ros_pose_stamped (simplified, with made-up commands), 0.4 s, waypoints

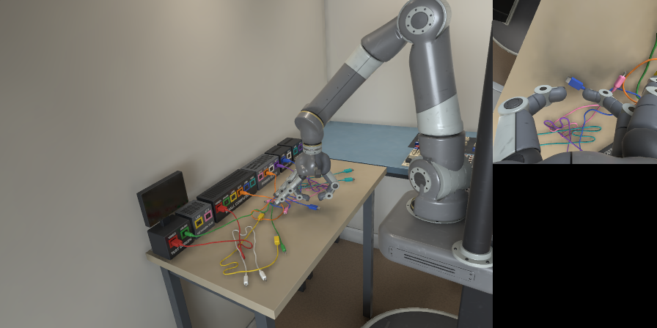R 425 33 38, 2 2 -100, 80 60 3, 26, tips 0 -26 158, 30 125 157, 0 23 160, -30 123 159. Base. Camera -143 940 653, 63 -67 -40, -76 -64 -13
pose: {position: {x: 0.4246, y: 0.0328, z: 0.0379}, orientation: {x: 0.444, y: 0.896, z: 0.014, w: 0.006}}
gripper: {position: 0.0261}
thumb: {thumb_x: 0.0000, thumb_y: -0.0263, thumb_z: 0.1580}
index: {index_x: 0.0303, index_y: 0.1250, index_z: 0.1567}
middle: {middle_x: 0.0000, middle_y: 0.0232, middle_z: 0.1601}
ring: {ring_x: -0.0303, ring_y: 0.1227, ring_z: 0.1589}
base: {forward: 0.0000, left: 0.0000, turn_left: 0.000}

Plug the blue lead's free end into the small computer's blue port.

pose: {position: {x: 0.4228, y: 0.0321, z: 0.0377}, orientation: {x: 0.574, y: 0.819, z: 0.009, w: 0.009}}
thumb: {thumb_x: 0.0000, thumb_y: -0.0269, thumb_z: 0.1581}
index: {index_x: 0.0303, index_y: 0.1250, index_z: 0.1569}
middle: {middle_x: 0.0000, middle_y: 0.0231, middle_z: 0.1602}
ring: {ring_x: -0.0303, ring_y: 0.1251, ring_z: 0.1567}
base: {forward: 0.0002, left: 0.0000, turn_left: 0.000}
